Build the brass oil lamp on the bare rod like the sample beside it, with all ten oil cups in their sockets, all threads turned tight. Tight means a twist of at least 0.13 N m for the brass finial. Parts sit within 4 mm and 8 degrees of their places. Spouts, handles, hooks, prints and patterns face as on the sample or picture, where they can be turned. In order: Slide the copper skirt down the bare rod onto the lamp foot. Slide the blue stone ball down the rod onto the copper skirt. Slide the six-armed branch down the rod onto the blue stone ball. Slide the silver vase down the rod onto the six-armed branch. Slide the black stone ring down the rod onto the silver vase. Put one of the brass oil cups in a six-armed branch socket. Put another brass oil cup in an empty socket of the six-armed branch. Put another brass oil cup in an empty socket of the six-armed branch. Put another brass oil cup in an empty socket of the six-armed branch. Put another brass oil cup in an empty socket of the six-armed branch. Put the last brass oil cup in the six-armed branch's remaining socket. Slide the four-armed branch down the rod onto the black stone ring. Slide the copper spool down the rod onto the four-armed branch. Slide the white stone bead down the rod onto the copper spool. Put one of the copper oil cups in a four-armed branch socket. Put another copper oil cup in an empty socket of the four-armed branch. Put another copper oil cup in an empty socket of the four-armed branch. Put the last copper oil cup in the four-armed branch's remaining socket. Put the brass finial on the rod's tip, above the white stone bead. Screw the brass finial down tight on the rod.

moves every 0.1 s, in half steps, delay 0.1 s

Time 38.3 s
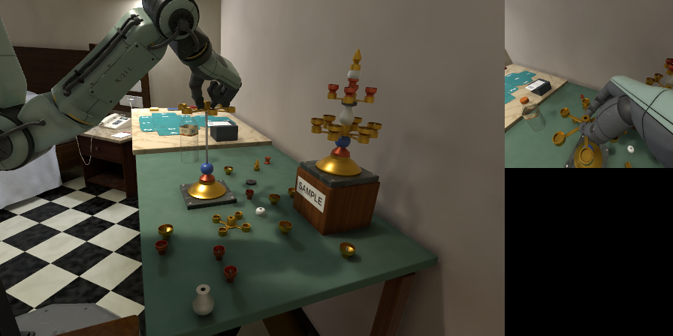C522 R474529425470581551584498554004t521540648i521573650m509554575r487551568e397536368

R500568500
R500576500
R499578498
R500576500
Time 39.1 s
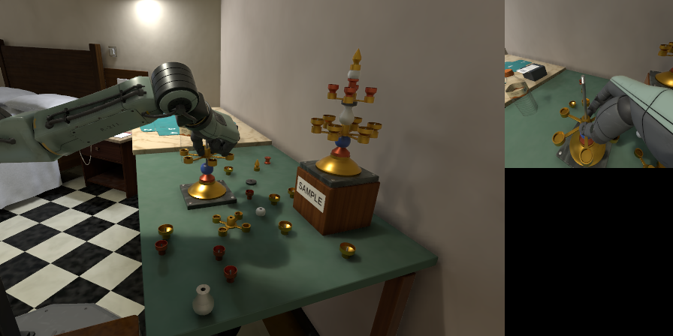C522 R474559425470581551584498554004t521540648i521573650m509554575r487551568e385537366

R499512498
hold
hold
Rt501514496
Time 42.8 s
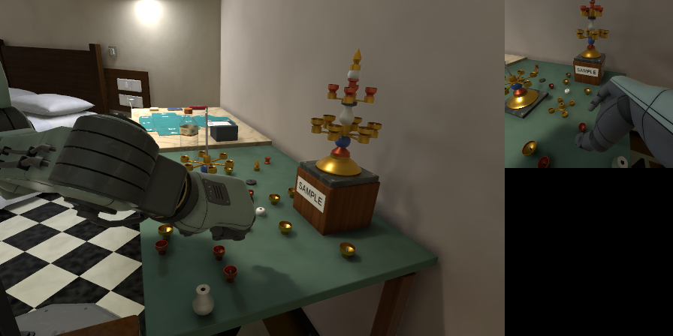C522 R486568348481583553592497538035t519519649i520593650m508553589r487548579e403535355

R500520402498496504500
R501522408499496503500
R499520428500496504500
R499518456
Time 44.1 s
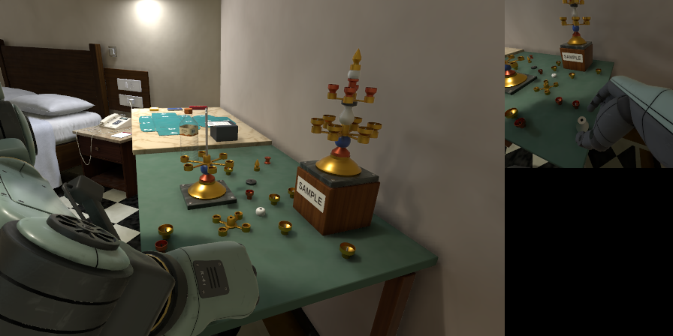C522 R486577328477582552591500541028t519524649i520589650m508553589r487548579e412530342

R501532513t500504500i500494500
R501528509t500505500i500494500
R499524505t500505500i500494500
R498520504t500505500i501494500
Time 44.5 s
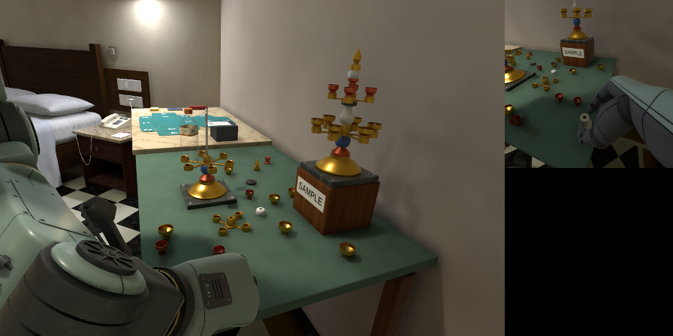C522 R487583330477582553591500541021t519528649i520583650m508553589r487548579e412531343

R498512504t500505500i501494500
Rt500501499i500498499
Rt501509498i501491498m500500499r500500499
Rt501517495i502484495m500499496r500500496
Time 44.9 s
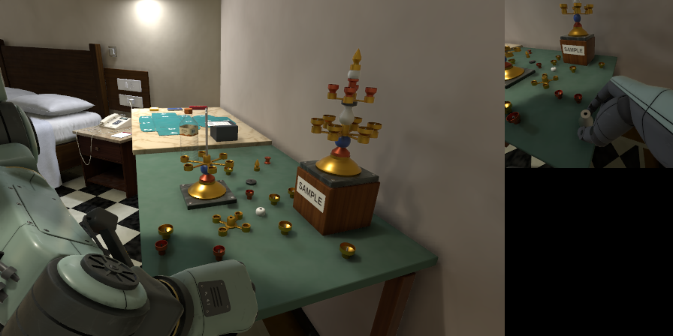C522 R486586331477582552591500541015t520531649i520579650m508553589r487548579e412531343

Rt502523493i504479493
Rm500500496r500500496
Rt502522494i503479493m500500496r500500497
Rt502521494m500500496r500500497
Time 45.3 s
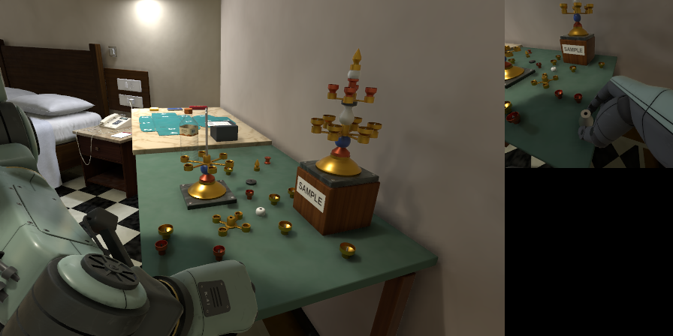C522 R486586331477582552591500541012t519534648i522578650m508552585r487548574e412531343

Rm500500496r500501497
hold
R500498500m500500496r500501497
R500486507
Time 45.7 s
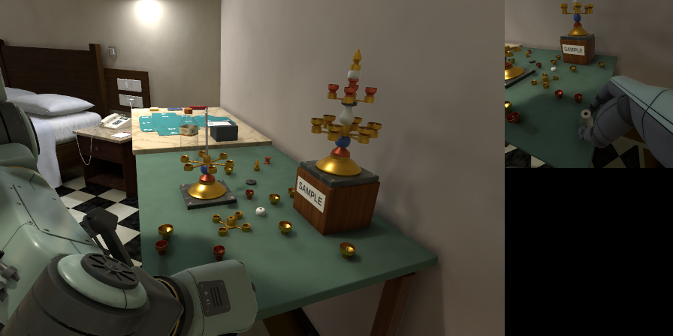C522 R486586331477582552591500541013t519533648i521578650m508552580r487549571e412531343

R498472520500498500500t503521494m500501497r500501497
R495456543
R492444565500498500500
R490440578500498500500m500501499r500501499
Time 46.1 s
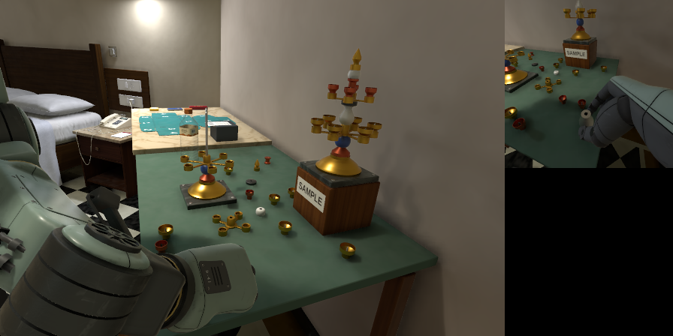C522 R485578337476582552591500542013t519533648i520578650m508553577r487551568e407533349

R491440582501496502500
R492440584
R490442585503498501500
R488442586
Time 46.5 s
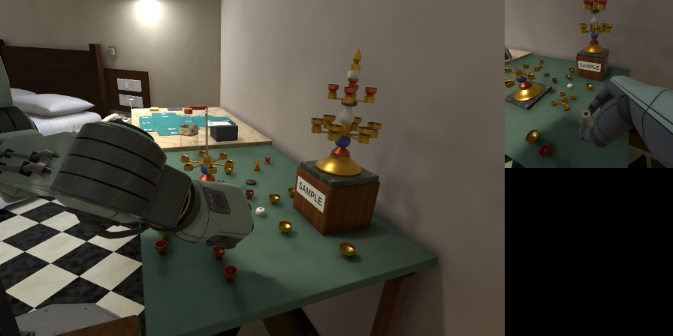C522 R483565356475583551590501543013t519533648i520578650m508554576r487551567e401535358

R490442585502498499500
R492442584502496499500
R490444585
R490444585503498501500
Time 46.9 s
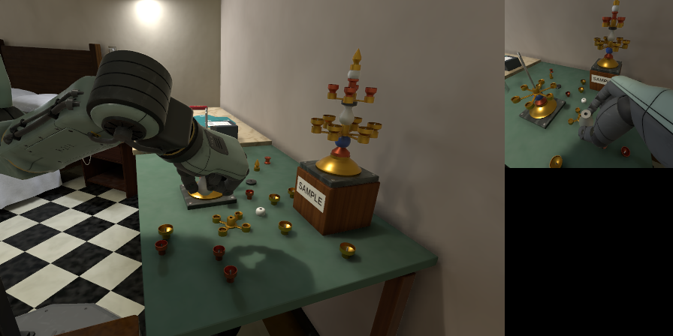C522 R481552375474583550589500545013t519533648i520578650m508554576r487551567e396536363

R490442585503498501500
R492442584503498501500
R492442584503498501500
R492442584503498501500
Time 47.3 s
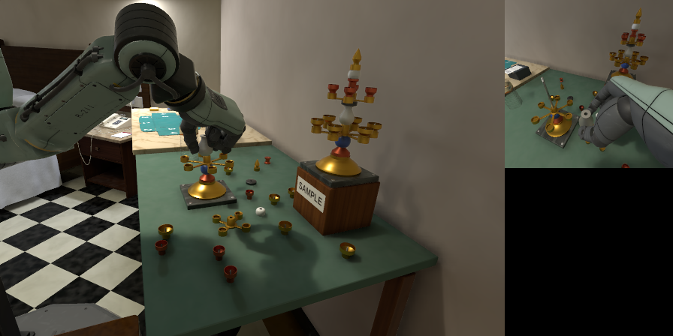C522 R478540394473583550588501547013t519533648i520578650m508554576r487551567e395536365

R493442586
R493444586502498499500
R493448586
R494456576t504521494
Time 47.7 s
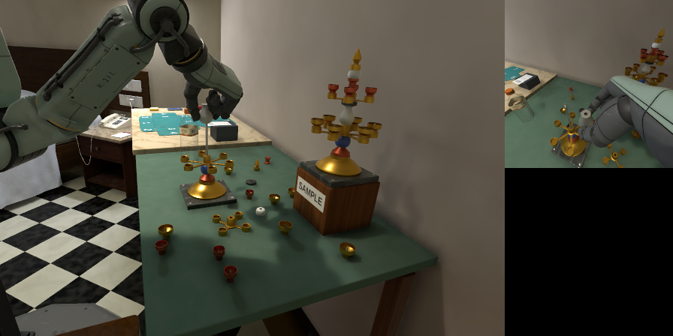C522 R475528413472583549588501548013t519533648i520578650m508554576r487551567e400536367

R495466561503498501500
R497484541
R499502522
R500508507
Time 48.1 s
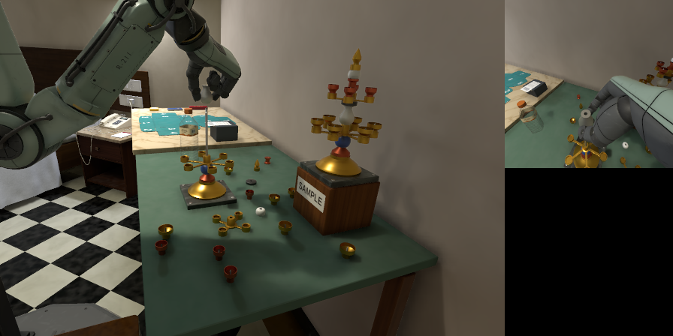C522 R474522424472582549587501549014t520533648i521578650m508554576r487551567e403535369

hold
R502498499
hold
hold
hold
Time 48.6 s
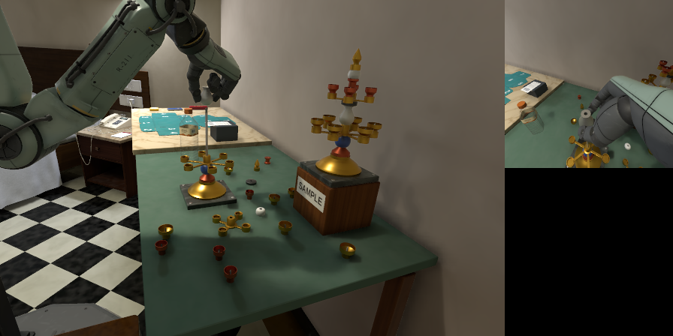C522 R474523425472582550587501549014t520533648i521578650m508554576r487551567e402536369

R499506498501500497500
R499512498502500496500
R499514498
R499516498
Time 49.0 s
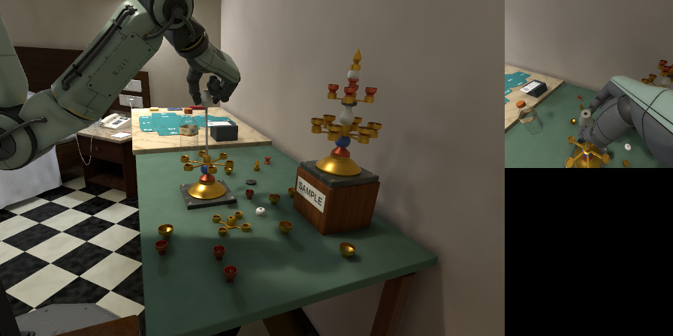C522 R474526425473582551587498549014t520533648i521578650m508554576r487551567e399536368

R500528500
R500544500
R500560500
R500570500
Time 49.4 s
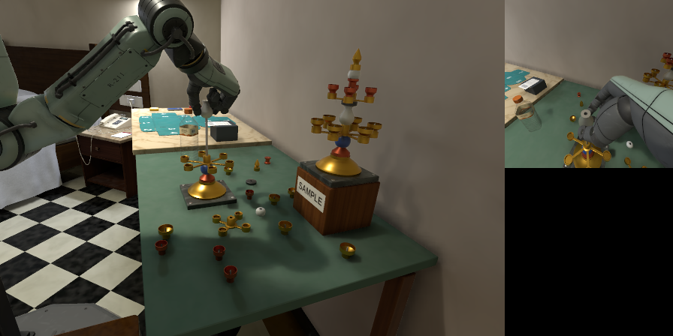C522 R474533425473582551587499549014t520533648i521578650m508554576r487551567e395536368

R500574500
R500574500
R500564500
R499550498
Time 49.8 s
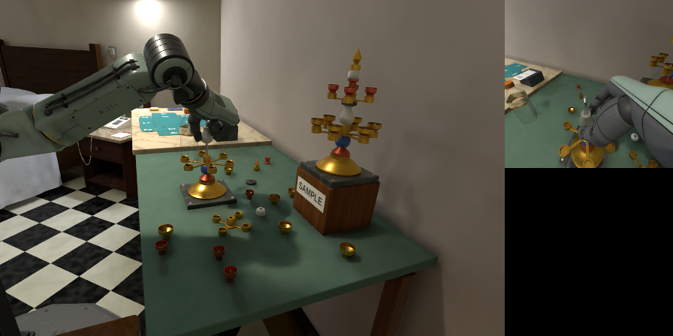C522 R474551425472582551587499549014t520533648i521578650m508554576r487551567e386537366

R500534500
R500520500
R500508500
hold
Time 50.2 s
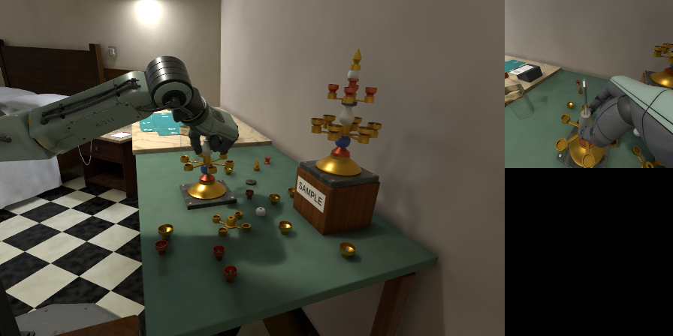C522 R474556425473582551587499549014t520533648i521578650m508554576r487551567e384537366

hold
R500502500t501511497i501489497
Rt500501500i500500501
Rt500499500i500501500
hold
Rt500499500i500500499
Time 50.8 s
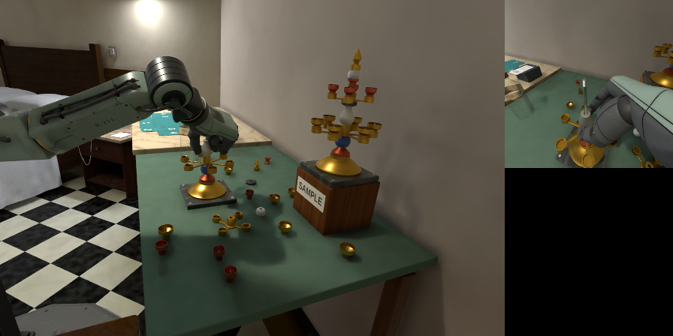C522 R474556425473582551587498549017t521531649i520579650m508554576r487551567e384537366

Ri500501500
Rt500496500i499505500m500500501r500500501
Rt499494500i499507500m500499506r500498506
Rt499496500m500499507r500497508
Ri500502500m500500507r500497508
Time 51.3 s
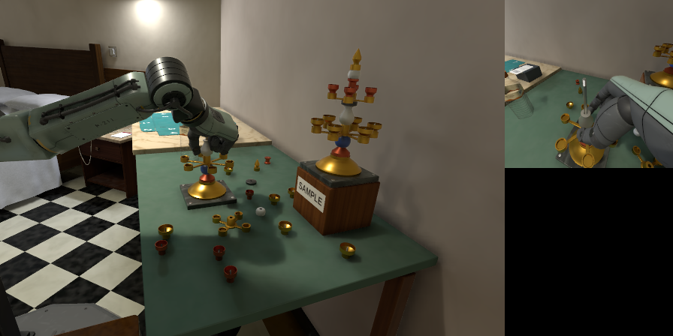C522 R474556425473582551587499549022t520527649i520584650m508554578r487551569e384537366

Rm500500507r500499506
Rm500499506r500500504
R500492500
R500478500m499500502
